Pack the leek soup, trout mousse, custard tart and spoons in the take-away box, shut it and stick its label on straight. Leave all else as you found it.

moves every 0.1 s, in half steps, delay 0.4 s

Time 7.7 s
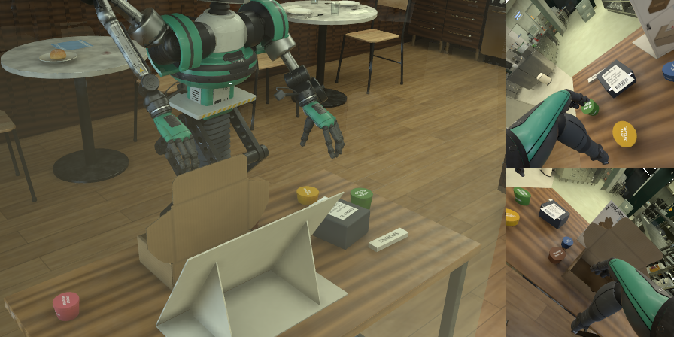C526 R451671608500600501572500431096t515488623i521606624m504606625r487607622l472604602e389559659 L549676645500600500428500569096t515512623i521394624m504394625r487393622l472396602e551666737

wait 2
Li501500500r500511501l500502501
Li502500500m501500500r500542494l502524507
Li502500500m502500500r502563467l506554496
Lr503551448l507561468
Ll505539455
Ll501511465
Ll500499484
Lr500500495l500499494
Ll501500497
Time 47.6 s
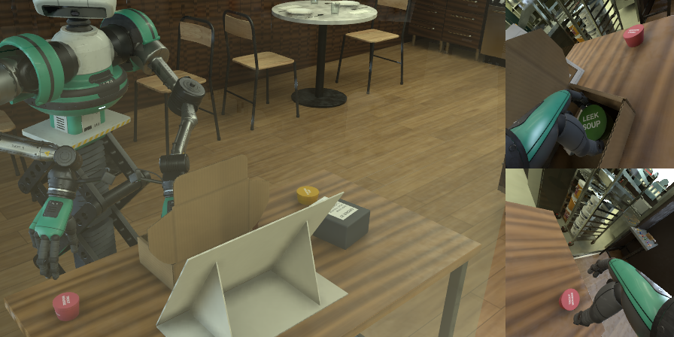C526 R396686510500600500478500403082t515498625i524595625m507595626r490540566l478539560e319617548 L447709557500600500493500600066t515494624i524413625m506413625r490460564l478461559e449644664

R496554501t500502500i500499501m500498500r500500501l501500500
R498544500t500503500i500497500m500497500r500500499l501500500 Lt500498500
R500542500t500497499i500500499r500500501l500500501
R500540500t500498500i500502500m500499500
R500532500t500506500i500499500m500495499r500500499l500500499
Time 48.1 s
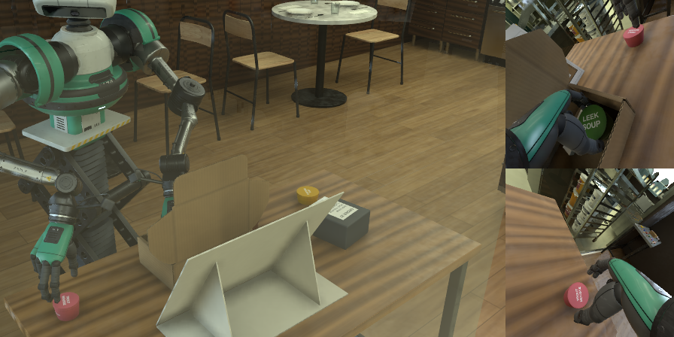C526 R394703510500600501478501403074t515503625i524592626m507592626r490540565l479539559e320627549 L447709557500600500493500600066t515494625i524413625m506413625r490460565l479461559e449644664

R498520500t500501500i500497500m500498500r500500501l500499500 Lt500499499
R500510502t500502500m500495500
Rt500502499i500496500m500495500r500500501l500500501
Rt500502499i500495500
Rt500503500i500495500m500495500
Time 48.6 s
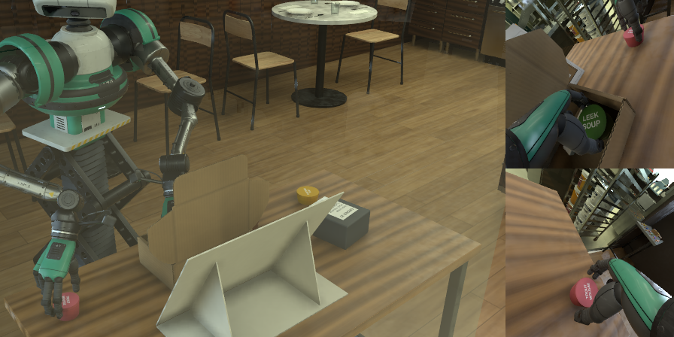C526 R394712510500600500478501403071t515504625i524591626m506589625r490540565l479539559e321633551 L447709557500600500493500600065t515493625i524413625m506413625r490460565l479461559e449644664

Rt500505500i500495500m500495500
Rt500505500i500495500m500495500
Rt500504500i500495500m500495500
Rt500505500i500495500m500495500 Lt500499501
Ri500495500m499500500
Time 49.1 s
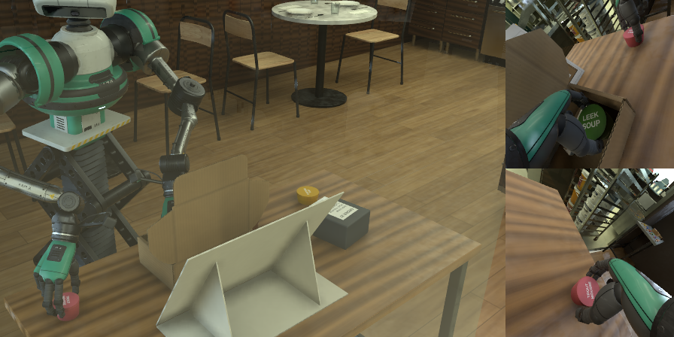C526 R394713511500600500478500403060t515508625i524583625m506581625r490540566l478539560e321633551 L447709557500600500493500600065t515493624i524413625m506413625r490460565l479461559e449644664

Rt500499500i500495500m500501500
Rt500504500i500498500m500497500
Rt501512499i499495499m500493499r500500497l501500498
Rt501521497i499492498m500490497l501500497 Lt499500500
Rt501522496i499491498m500491497r500500497
Rt501522496i499489498m500489497r500500497l501500497
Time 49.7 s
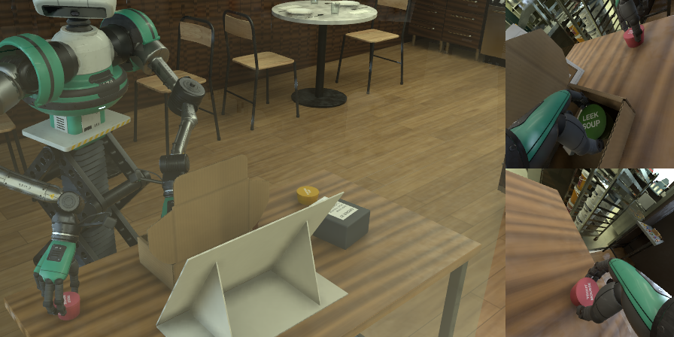C526 R394713511500600500478500403053t515510624i524577626m506579625r490540566l478539560e321633551 L447709557500600500493500600065t515493625i524413625m506413625r490460565l479461559e449644664

Rr500500497
Rt501521497r500500497l500500498 Lt500500499
Rr500500497l500500498
R500496500 L500498500
R500484500r500501497l500501498 L500488500
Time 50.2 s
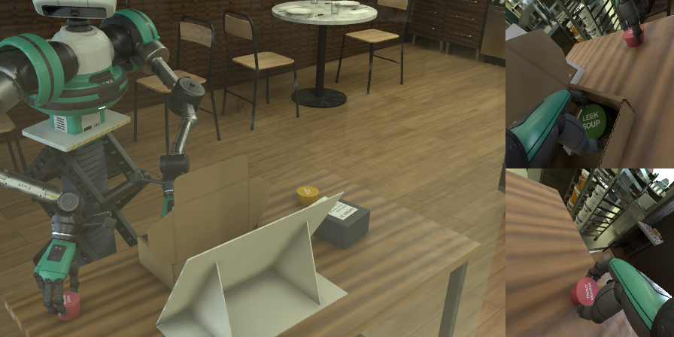C526 R394713511500600500478500403049t515513624i524577625m506577625r490540562l479539556e321634551 L447709557500600500493500600065t514493625i524413625m506413625r490460565l479461559e449644664

R500468500 L500474500
R502444502 L500452500t501500501
R505426507r500501499l500501499 L502430500e524468505
R521418518500496500500 L504406503e536446505
R540426535500492500500 L510400510t500501500i500499500m500499500r500500501e540440512
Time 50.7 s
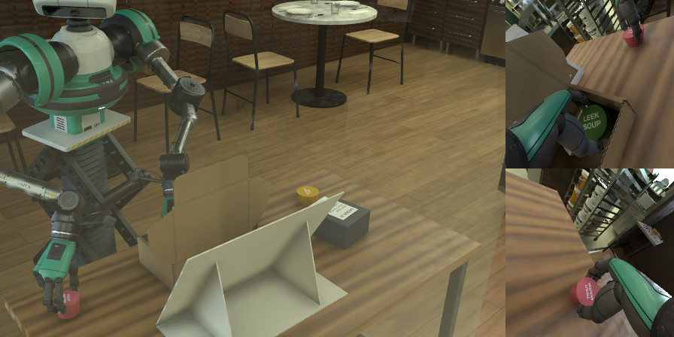C526 R394710510500600500478500403049t515513624i524576625m506577625r490540558l479540553e320631550 L447707557500600500493500600066t514494624i524413625m506413625r490460565l479461559e450643665

R561444553500488500500r499501499l500501499 L534422533500500498500
R573458564500484500500e538560502 L560452555500502498500t500502500i500497500m500498500
R580468569502482502500e553568502 L578480571501502496500i500498500
R582468567500482502500e562564504 L583494576501502496500t500502500i500497500m500497500
R582468567500484500500 L582502578503500496500m500498500
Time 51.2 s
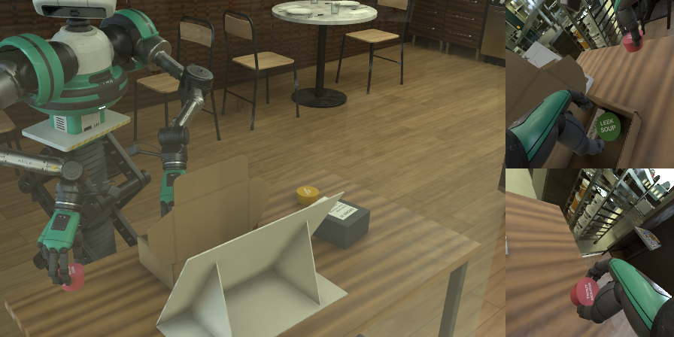C526 R401692517501600500482500402049t515513624i524576625m506577625r490541557l478541552e321628549 L450687560501600500493501600067t515494625i524413625m506412625r490460566l479461559e459633668

R580468569500484498500 L582502578503500496500t500502500i500498500m500497500
R578470569502482500500 L580502577501502496500t500502500
R578470569500482500500 L582502578501502494500t500503500i500498500m500498500e522496572
R580476569500482500500 L582502578501500494500i500498500e519490569
R581484573500482500500 L583502576501500494500t500503500i500497500m500498500e515490566
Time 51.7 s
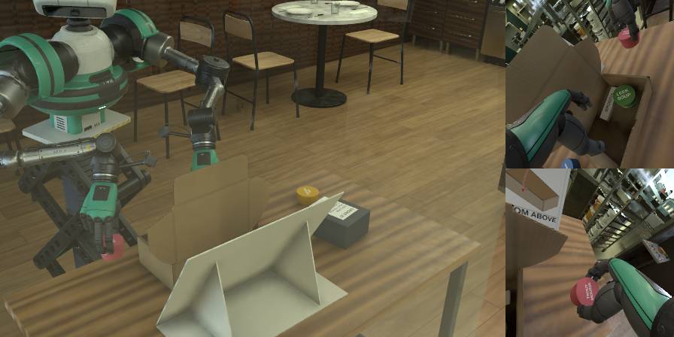C526 R422684534500600500497500400049t515513624i524576625m506577625r490542556l478542551e337644550 L470684578505600500493500600073t515497625i524409626m506409625r490460566l479461559e469632687

R579496575500482500500 L581502575501502496500e510494563
R576508577500484498500 L581502575501502496500t500502500i500498500m500497500e507496558
R574518576500484498500 L582500578501500496500
R569522575500484500500 L582502578501500494500t500502500i500498500m500497500
R554518558500486500500e548506526 L580500577501500494500i500498500
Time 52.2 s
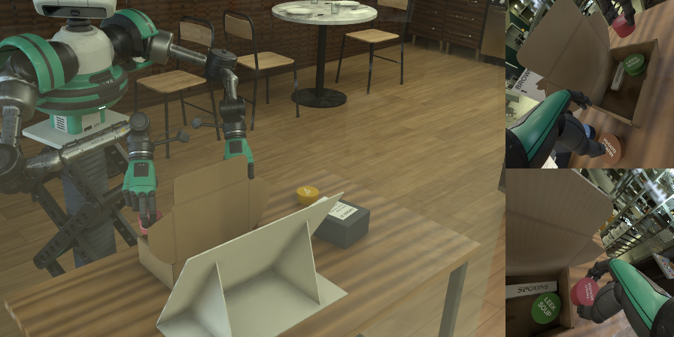C526 R442679552499600500513500401049t515513624i524576625m506577625r490542556l478542551e359652555 L492685597510600500495500600080t515501625i524406626m506406625r490460566l479461559e474631704

R537512540500490498500e531502516 L581500575501502494500t500503500i500497500m500498500
R519506518 L581500575t500502500
L581504575501500496500t500502500i500498500m500498500
R500498500 L581500575501500494500
L580502577501502494500t500502500i500498500m500497500
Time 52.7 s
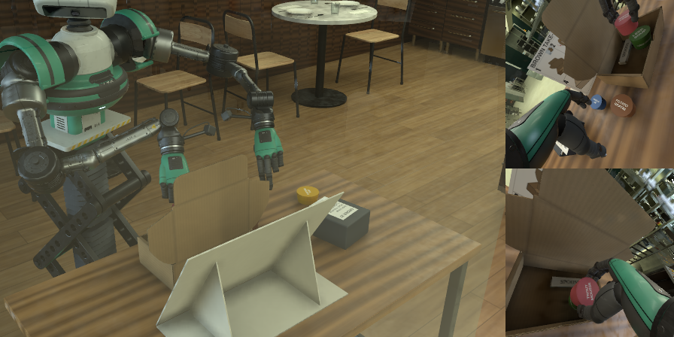C526 R458683568500600499525500403049t515513624i524576625m506577625r490542556l478542551e374655562 L513685617514599500496500600086t515504625i524403626m507403625r490460566l479461559e474629718

L580502577501502494500e499494514
L577502573
L562500557501500496500i500499500
L541500539501500496500
L521498518
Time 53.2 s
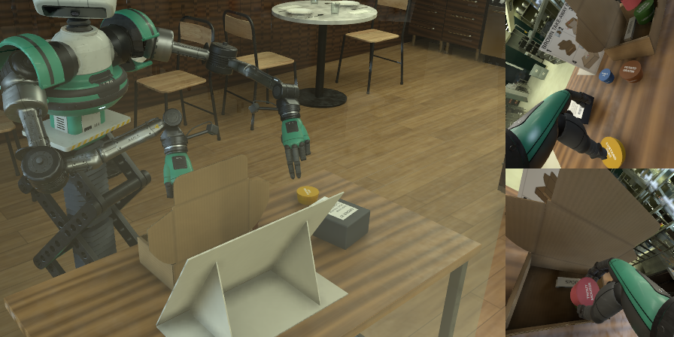C526 R459684569500600500526500403049t515513624i524576625m506577625r490542556l478542551e374655562 L534686636518598501497500600093t515507624i524399625m507400625r490460566l479461559e473630723

L507500507
hold
Lt500501500
hold
L500498500
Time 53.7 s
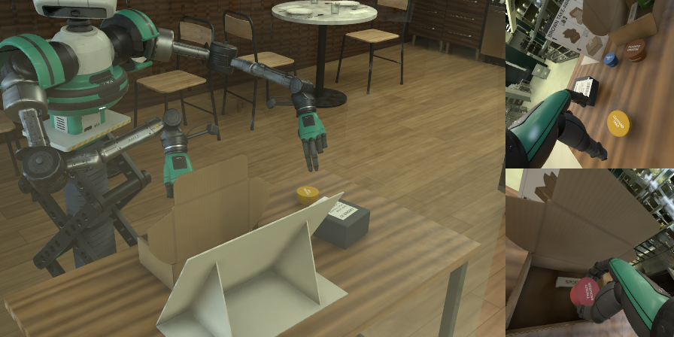C526 R459684569500600500526500403049t515513624i524576625m506577625r490542556l478542551e374655562 L544686645521598501497500600093t515507625i524398625m507399625r490460566l479461559e473630723

hold
hold
hold
L498498500
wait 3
R500512500
R502530502t502522497r500501499
R502552502
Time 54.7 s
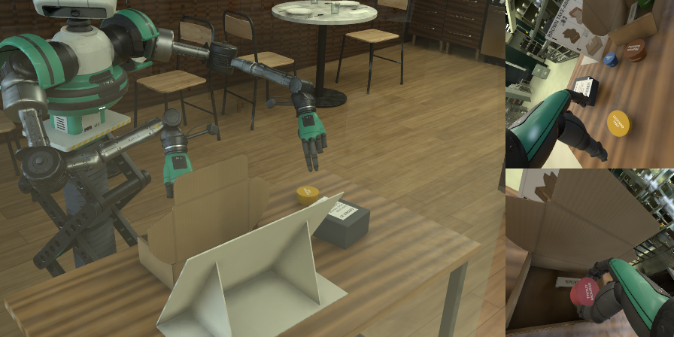C526 R459684569500600500526500403049t515513624i524576625m506577625r490542556l478542551e374655562 L544686645521598501497500600094t515508624i524398625m507399625r490460566l479461559e473629723

R500568502
R500574500
R500572500
R500560500e491510506
R500548500
R498534500
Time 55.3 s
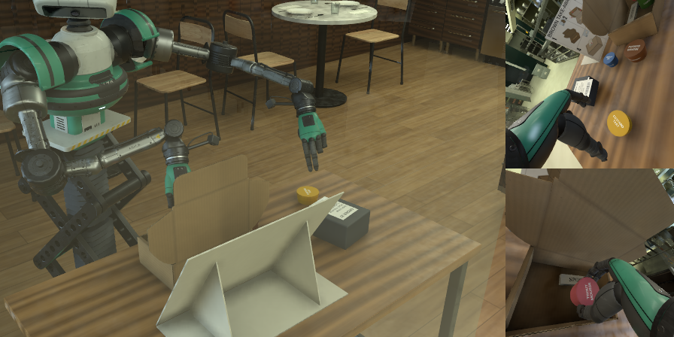C526 R459695569500600500526500403049t515513624i524576625m506577625r490543556l478542551e372659565 L544686645521598501497500600094t515508624i524398625m507399625r490460566l479461559e473630723

R498528502
R500518500
R500512500t501516498i499492499m500492498
Rt500506500i500497500m500497500
Rt500499500i500501500m500501500
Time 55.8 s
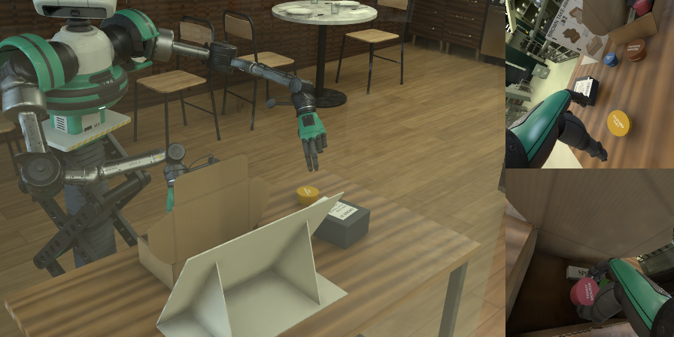C526 R459708569500600500526500403049t515513624i524576625m506577625r490543556l478542551e370661566 L544686645521598501497500600094t515508624i524398625m507399625r490460566l479461559e473629723

Rt500499500i500501500m500501500
Rt500499500i500502500m500502500
Rt500498500i500502500m500502500
Rt500497500i500504500m500504500
hold
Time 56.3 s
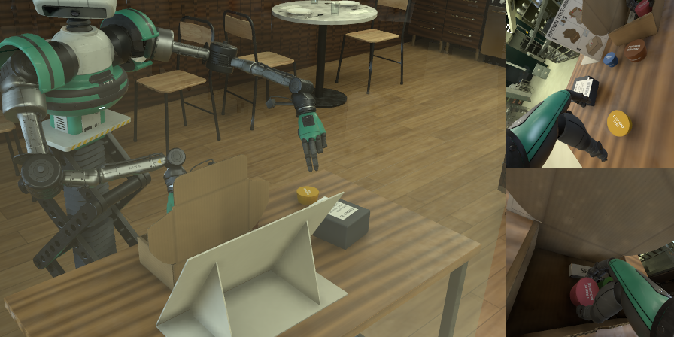C526 R459711569500600500526500403052t515511625i524578625m506578625r490543556l478542551e370662567 L544686645521598501497500600094t515508624i524398625m507399625r490460566l479461559e473629723

Rt500499500i500503500m500503500r500499502l500499502
R500500500t500501500r500499503l500499503
Rt500502500i499501500r500498507l501498506
Rr500500505l501499504
Rr500499503l500500503
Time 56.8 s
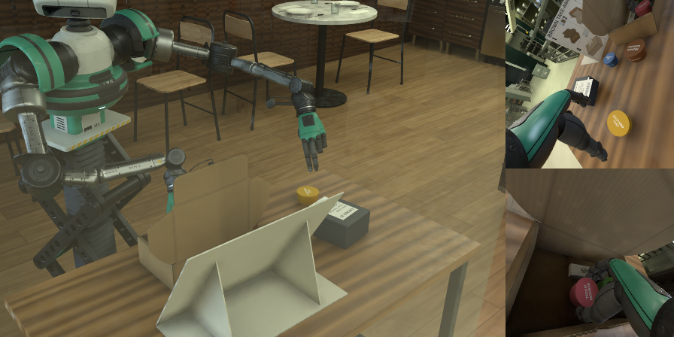C526 R459711569500600500526500403059t515508625i524582625m506582625r490543556l478542551e370662567 L544686645521598501497500600094t515508624i524398625m507399625r490460566l479461559e473629723

Rr500500502l500500502
Rr500500502
Rr500500502 L500500500
Rr500500502l501500501 L500512498
L498528498
L497554495
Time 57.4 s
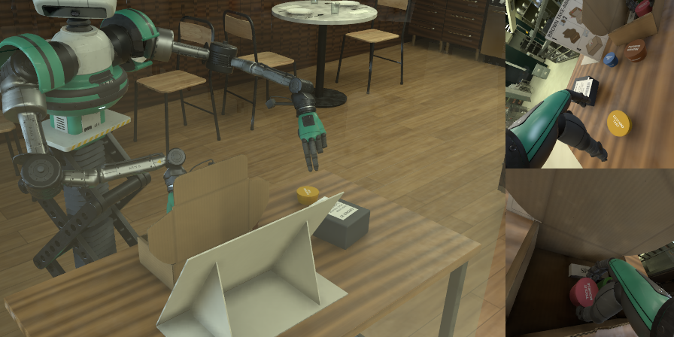C526 R459711569500600500526500403058t515510625i523583625m506583625r490541563l478540558e370662567 L544686645521598501497500600094t515508624i524398625m507399625r490460566l479461559e473629723

Rl500499501 L497572493t500499500i500501500
Rr500499501 L495576493t500496501i500502500m500503500r500500499
L497566495t500498500m500502500r500500501
L498552498t500498500r500500501
L498546500t500493501i500504501m500504500r500500498l500500498
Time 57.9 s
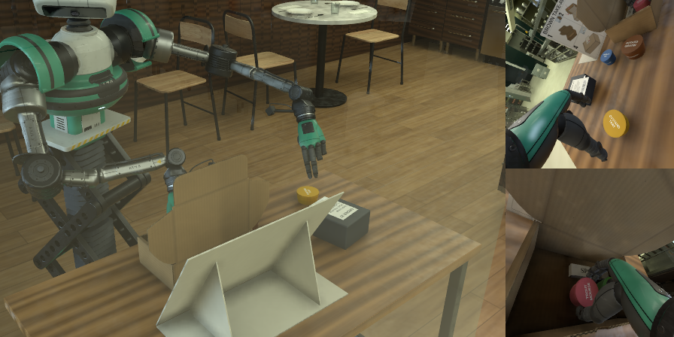C526 R459711569500600500526500403058t515510625i523583625m506583625r490541565l479540559e370662567 L543696644521598501497500600094t515508624i524399626m507399625r490460566l479461559e472634720

L500540500t500499500i500503500m500502500r500500499l500500501
L500540502t500496500m500503500l501500500
L500530500t500502499i500499499m499500500r500500501l500500501
L500522500t501500500i500499500m500502500
Lt500493501i500504501m500506500r500500499l500500499
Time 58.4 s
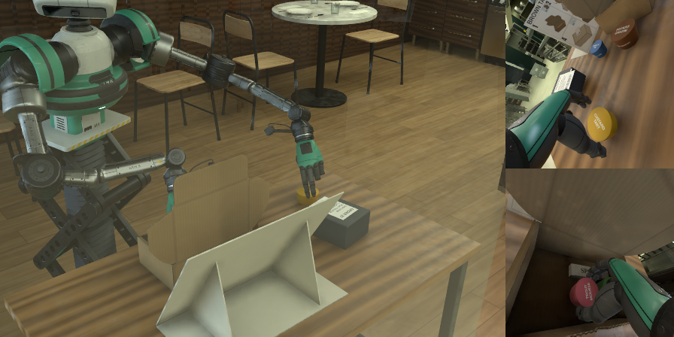C526 R459711569500600500526500403058t515510625i523583625m506583625r490540566l478539560e370662567 L543710643521598501497500600083t515501625i524403626m507404625r490460565l478461558e471640715

L500502500t500497500i500505500m500505500r500500501l501500500
Li500503500m500505500
Lt500501499i500502499m500505500r500500501l500500501
Lt500499499i500503500m500505500
Lt500497500i500504500m500505500
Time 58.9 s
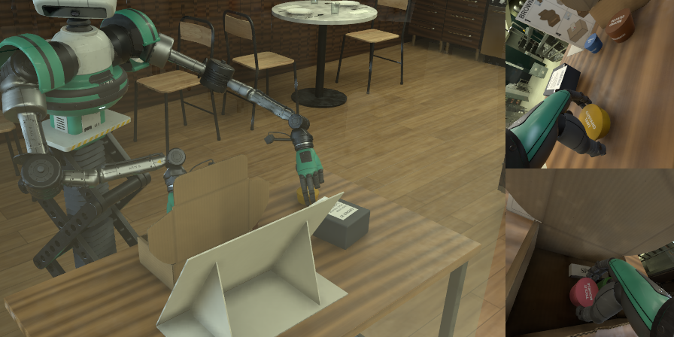C526 R459711569500600500526500403058t515510625i523583625m506583625r490540566l478539560e370662567 L543715643521598501497500600077t515499625i524405626m506408625r490460565l478461559e470642712

Lt500496500i500505500m500505500
Lt500495500i500504500m500505500
Li500504500m500505500
Lt500496500i500505500m500505500
Lt500501500m500500499
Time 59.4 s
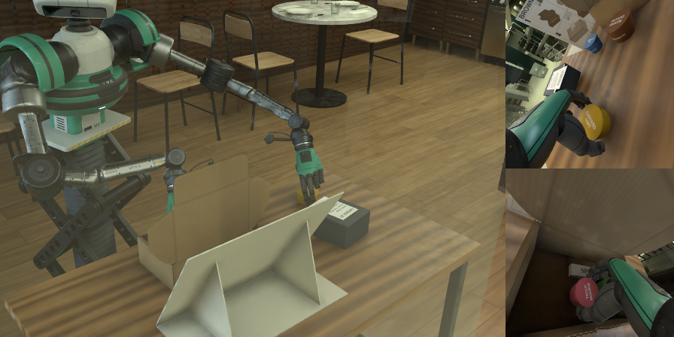C526 R459711569500600500526500403058t515510625i523583625m506583625r490540566l478539560e370662567 L543715643521598501497500600069t515497625i524411626m506415625r490460566l478461560e470642712

Li500505500m500499500
Lt500496500i500501500m500502500
Lt500486500i499504500m500507500r500500498l501500498
Lt501478498i499507499m500510498r500500497
Lt501478498i499509499m500510497r500500497l501500497
Lt501479498i499511499m500512497r500500497
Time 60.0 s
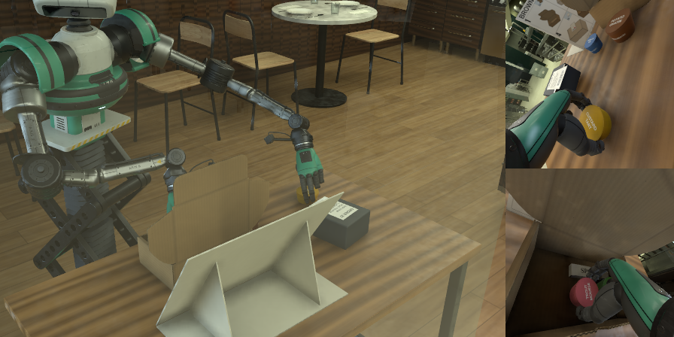C526 R459711569500600500526500403058t515510625i523583625m506583625r490540566l478539560e370662567 L543715643521598501497500600061t515493624i524417626m506419626r490460566l479461559e470642712

Lt501479498r500500497l501500497
Lr500500497
Lr500500497l500500498
R500498500 Lr500500497l500500498
R500488500 L500486500e504488509
R500474500 L500470500r500499498l500499498e507482518
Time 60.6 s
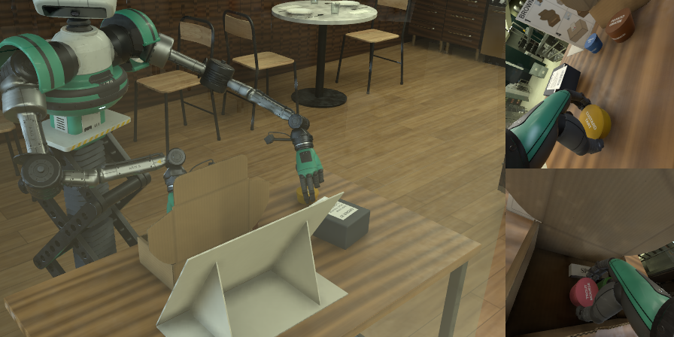C526 R459711569500600500526500403058t515510625i523583625m506583625r490540566l478539560e370662567 L543715643521598501497500600058t515492625i524418625m506419625r491460561l480461555e470642712

R500452500 L500446500e509474526
R500432502 L498430500
R500398500 L500416502r499499499l500499499
R498380502e522468480 L500410502
R500390500e524466482 L500398500
R500426500 L500386498r500499499l500499499
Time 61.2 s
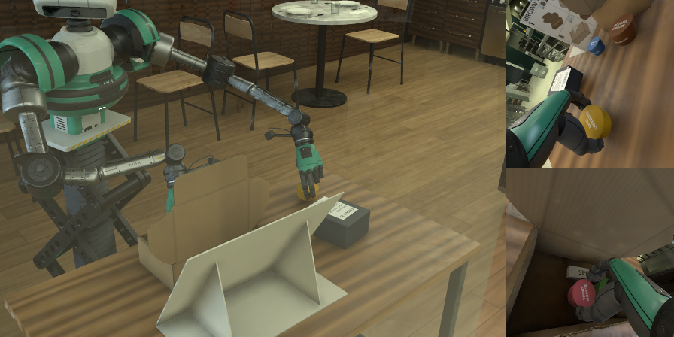C526 R459704569501600500526500403058t515510625i523583625m506583625r490540566l478539560e371660565 L543707643521598501497500600058t515492625i524418625m506419625r491459558l479460552e472637717

R500462500 L500380498
L500384500
L498408500e507460507
L500438500
L500468500
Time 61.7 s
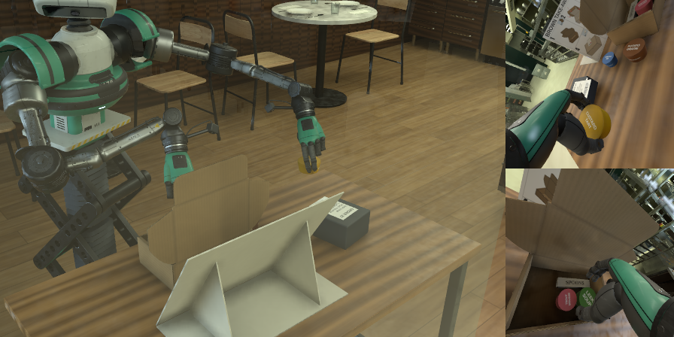C526 R459681569501600500526500403058t515510625i523583625m506583625r490540566l478539560e375654562 L543682643521598501497500600058t515492625i524418625m506419625r490458556l478458551e474627723

hold
hold
hold
B500502496
B502508484
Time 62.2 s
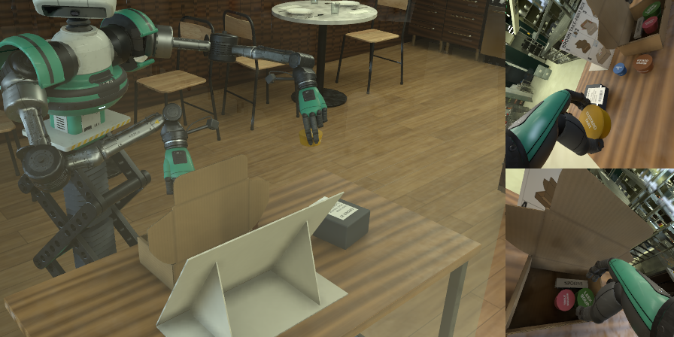C526 R459680569500600500526500403058t515510625i523583625m506583625r490540566l478539560e375654562 L543665643521598501497500600058t515492625i524418625m506419625r490458556l478458551e475621724

B504517466
B506526450
B507532439
B509536432
B509536430
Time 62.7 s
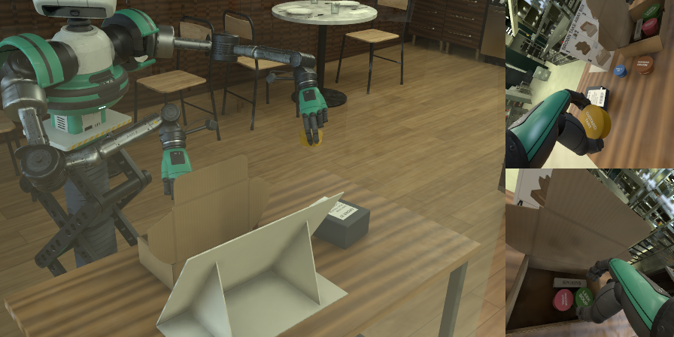C526 R456680567501600500522500402058t515510625i523583625m506583625r490540566l478539560e373654564 L543664637521598500501500600058t515492625i524418625m506419625r490458556l478458551e479621722

B508534433
B507528443
B505521458
B503512476
hold
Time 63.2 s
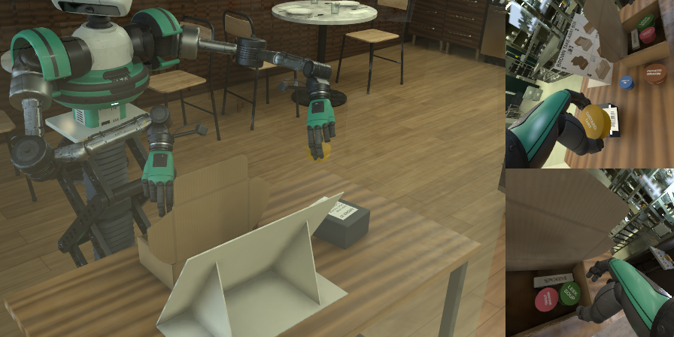C526 R445680562500600500499500400058t515510625i523583625m506583625r490540566l478539560e362654578 L546665611520598495524500597058t515492625i524418625m506419625r490458556l478458551e502621707

hold
hold
hold
hold
R498494491501496496500 L484498501500494500500
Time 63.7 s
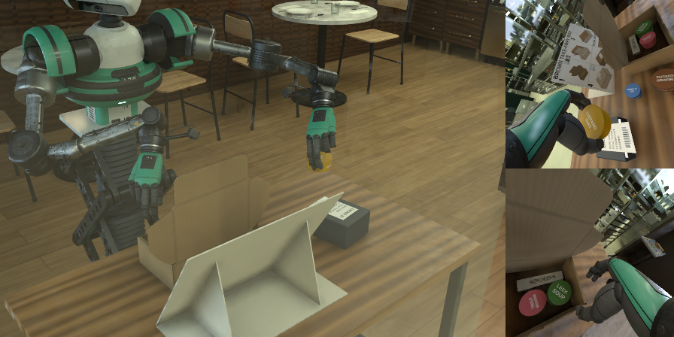C526 R440680561500600500491500400058t515510625i523583625m506583625r490540566l478539560e359654583 L545665601520598494532500595058t515492625i524418625m506419625r490458556l478458551e509621700

R490486478502492490500t500505500i500497500m500498500r500500499 L460496498500486500500
R482474460504486480500t500502500i500498500r500501500 L427494498500476500500
R476464446506482473500t500503500 L405492497500468500500
R473460440504480470500t500509499i500495500m500495499r500500498l500500498 L393492497500464500500
R474460438504478468500t500504500m500495500r500499500l501500500 L391492496500464500500
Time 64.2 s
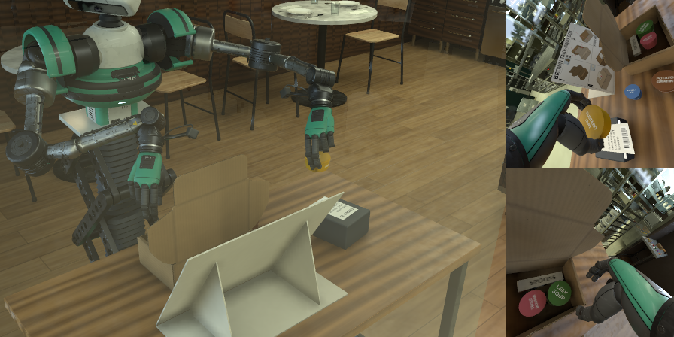C526 R439679559503600500493501400057t515511625i523582625m506583625r490540566l478539560e356654583 L541665601520598495528500596058t515492625i524418625m506419625r490458556l478458551e509621703

R476462438504478468500t499500500i500499500m500498500r500500501 L393494497500462502500
R476462438506478469500t500504500i500498500m500497500r500500501 L393496495500462502500
R476462438506478471500t500501500i500498500m500498500 L397504485500462500500e497498463
R478464436506478471500t500502500i500498500 L405514477500462500500
R489470434504480468500t500508498i500495499m500495499r500500498l500501498 L413528464500462500500
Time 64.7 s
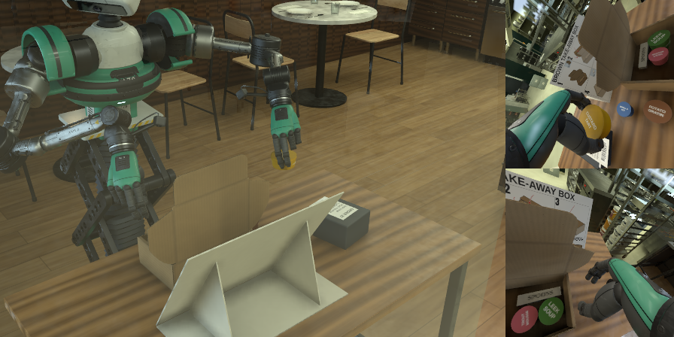C526 R434670544527596508512505401045t515517624i523577625m506577625r490540566l479539559e338650581 L515663601521598501498500600058t515492625i524418625m506419625r490458556l478458551e510620709

R501480433504480468500t500504500i500496500m500496500r500501500l499500500 L421544456502462502500t500479498i500510499m500511498r500499500
R514490431504480468500t500503500i500496500m500496500r500500501l500500501 L429554447500462500500
R522498433506480471500t500501501i500497501m500496501r500500501l500500501 L434560442500462500500
R521502447505484476500t500499500i500501500m500500501 L435560440500462500500e445528399
R515500464502490482500t500507499i500497499m500497499r500500499l500500499 L436558442500464500500e439526406
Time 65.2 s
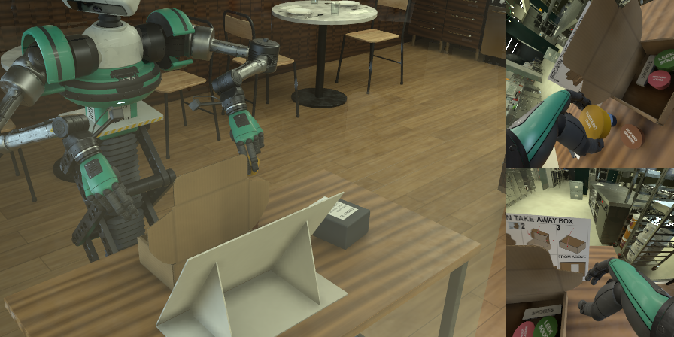C526 R432662528549585519531504405034t515524623i523572625m506572625r490540565l479539558e329646582 L492669594519598507465500594058t515492625i524418625m506419625r490458556l478458551e507622693

R507500483t500501500i500499500m500499500r499500500l501500500 L450546455498472500500
R503502495500498498500t500507499i500495500m500495499r500500499l500500499 L465532473500482500500
Rt500498501i500500501m500500501r500500501l500500501 L484514487
R501500504500500500500t500503500i500499500m500498500r501500500l500500501 L495504497500498500500
Rt500497501i500501500m500502500r500500501
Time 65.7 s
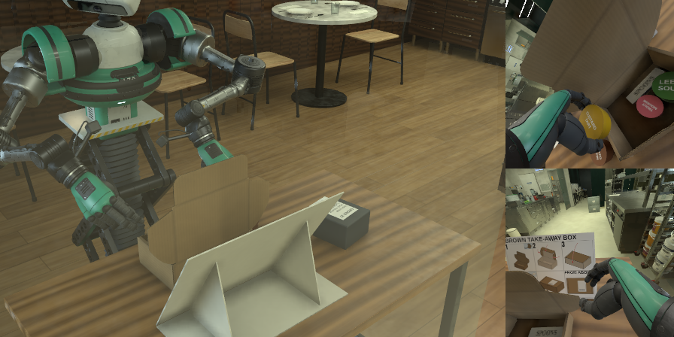C526 R436661517560575528543500410029t515526624i523570625m506569625r490540566l479539559e335648581 L477682581516598513440500580058t515492625i524418625m506419625r490457556l478458551e496629673

R500498500m500501500 L500498500498500500500
hold
Lt502479498
hold
hold
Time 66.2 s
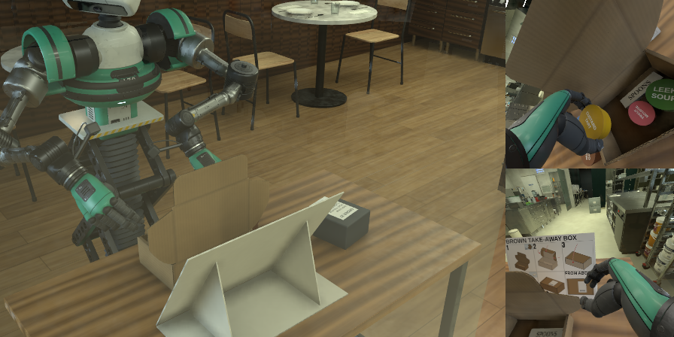C526 R436661517560574529543500410027t515527624i523568625m506568625r490540566l479539560e336648581 L474685579515598513435500576058t515492625i524418625m506419625r490457556l478458551e490631667

R500500502
R498500502
hold
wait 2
L501512496
L502528490502500498500
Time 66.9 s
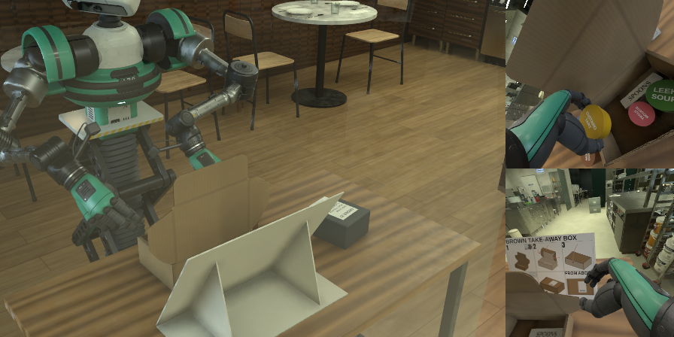C526 R436661517560574529543500410028t515526625i523569625m506568625r490540566l479539560e336648581 L474685579515598513435500576058t515492625i524418625m506419625r490457556l478458551e490631667

L503552486
L505570485
L504580493e481528494
L500576498t503479498i498510499e482526496
L500566502e486524499
L500554502
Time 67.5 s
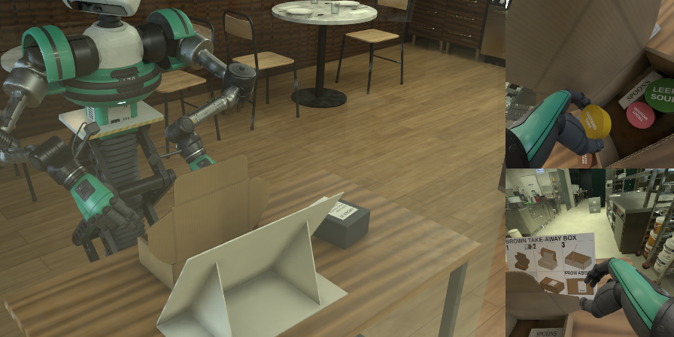C526 R436661517560574529543500410028t515526625i523569625m506568625r490540566l479539560e336648581 L474693576516598514435499576058t515492625i524418625m506419625r490457556l478458551e487635665

L500540500
L500528500
L500518500t500478497
L500514502t500484499i500508500m500508499
Lt500495500i500503500m500503500
